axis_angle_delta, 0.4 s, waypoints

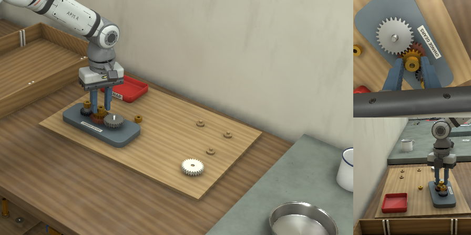R 598 -126 80, 0 0 -100, -89 46 0, 27. Base. Camera -466 -998 948, 72 43 -54, 55 -83 9

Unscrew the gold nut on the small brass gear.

position: 0.0 0.0 0.0; rotation: 0.00 0.01 -1.00 51.7
base: 0.0 0.0 0.0
